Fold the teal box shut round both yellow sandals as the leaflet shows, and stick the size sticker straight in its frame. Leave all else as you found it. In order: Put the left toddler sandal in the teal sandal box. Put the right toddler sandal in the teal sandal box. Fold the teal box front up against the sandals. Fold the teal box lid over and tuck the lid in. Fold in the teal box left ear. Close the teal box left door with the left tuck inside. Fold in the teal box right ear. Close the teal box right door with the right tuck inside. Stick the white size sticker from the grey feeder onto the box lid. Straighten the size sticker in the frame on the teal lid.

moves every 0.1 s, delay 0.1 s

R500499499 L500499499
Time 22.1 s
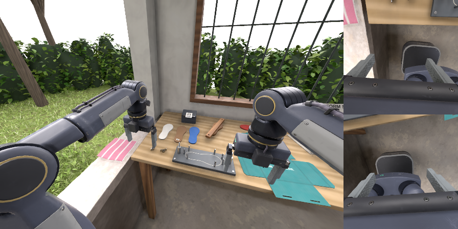C527 R554584308500600500594500465110e575541234 L465589351500600500594500465110e433543281 E520528

E491502
R500500499 E467507
E434514
E402521
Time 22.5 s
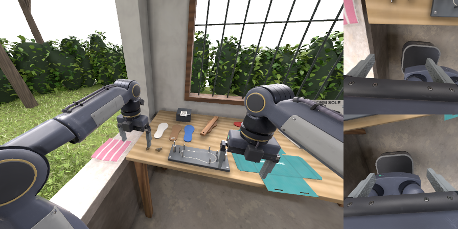C529 R543583314500600500597500477110e573541244 L450589347500600500597500477110e427542273 E513529

E378527
E365529
E367529
E385525
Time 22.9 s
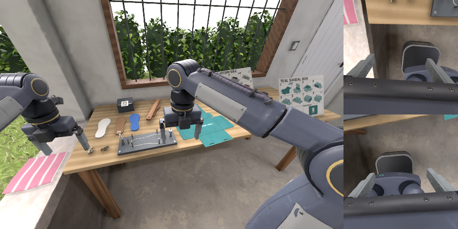C536 R490580327500600500595500531110e552538283 L393586306500600500595500531110e412539231 E481536

E416518
E452511
hold
hold
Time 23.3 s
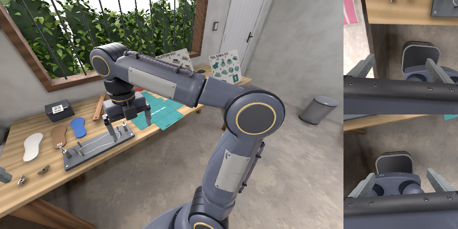C539 R462579322500600500582500557110e534536297 L375584275500600500583500556110e414538208 E465540

hold
hold
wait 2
R501498499
R501494499e500495500 L501495499e500495500
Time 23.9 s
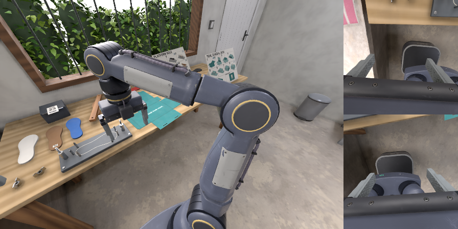C539 R461578321500600500582500557110e533536297 L375584274500600500582500557110e414538207 E464540

R501488499e500488500 L501487499e500488500
R501481500e500482500 L501480500e500482500
R501476500e499479500 L501476500e500480501
R500475499e499480500 L501475499e500480501
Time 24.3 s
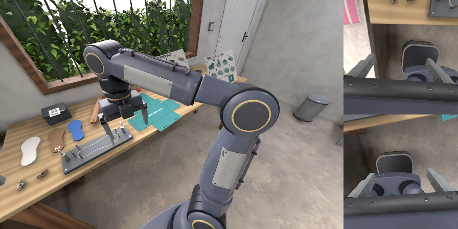C539 R461577322500600500582500557110e533536297 L375583274500600500582500557110e414538207 E464540

R500477499e499480501 L501477499e500480501
R501480499e500480500 L501480499e499480500
R501479500e500479500 L501479500e499480500
R501479499e500479500 L500479499e500479501
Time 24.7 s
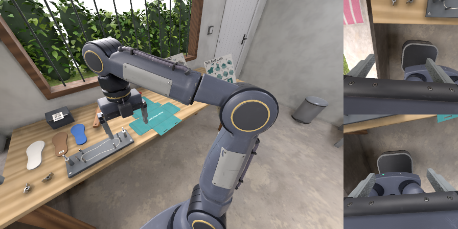C539 R461577321500600500582500557110e533536297 L375582274500600500582500557110e414538207 E464540

R501480499e500480500 L501479500e500479501
R501480499e500480500 L501480500e500480500
R501479500e500480500 L501479499e500480500
R501480500e500480500 L501480499e500480500
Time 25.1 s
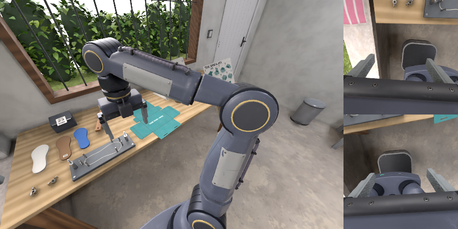C539 R461577321500600500582500557110e533536297 L375582274500600500582500557110e414538207 E464540

R501485499e501480500 L501484499e500480499
R501492499e501486500 L501492499e500486499
hold
hold
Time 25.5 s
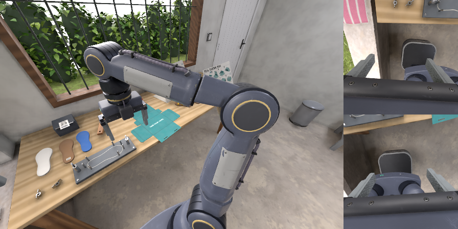C539 R461579321500600500582500557110e533536297 L375585274500600500582500557110e414538207 E464540

hold
hold
hold
B500498501
B501492502
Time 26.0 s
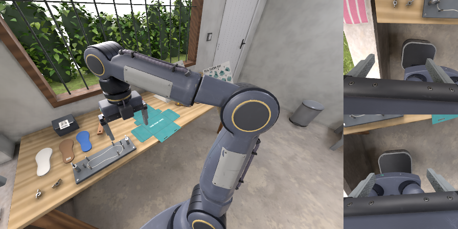C539 R461579322500600500582500557110e534536297 L375584274500600500582500557110e414538207 E464540

L501499500 B502484503
B503476505
B504468507
B505462509
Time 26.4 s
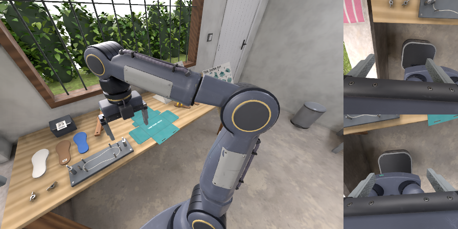C539 R461579322500600500582500557110e534536298 L375584274500600500582500557110e414538207 E464540

B506455511
B506450512
B507444513
B508439514
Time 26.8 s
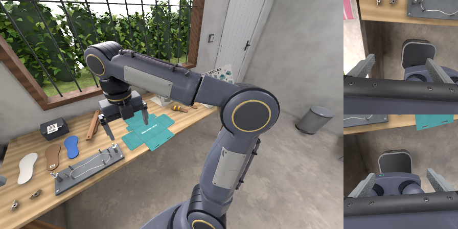C539 R461579322500600500582500557110e533536298 L375584274500600500582500557110e414538207 E464540

B509435515
B509433516
B508432516
B509430516
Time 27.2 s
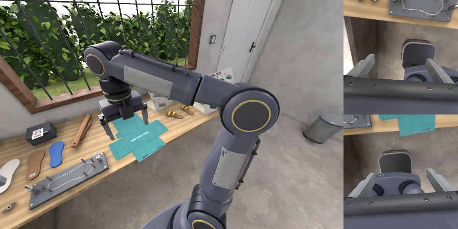C539 R461579322500600500582500557110e533536297 L375584274500600500582500557110e414538207 E464540

B509430516
B509433516
B509434516
B508436515
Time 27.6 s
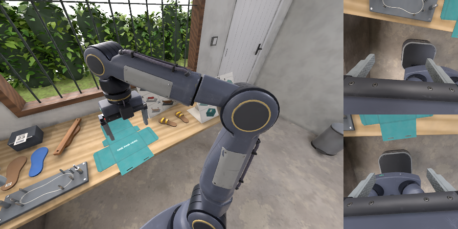C539 R461579322500600500582500557110e533536297 L374584274500600500582500557110e414538207 E464540

B507438514
B507445512
B507449512
B506456511
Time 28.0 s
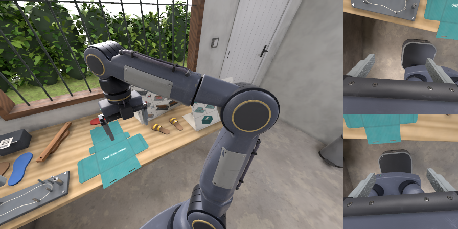C539 R461579321500600500582500557110e533536297 L374584274500600500582500557110e413538207 E464540

B505462509
B504468507
B503476505
B502484504
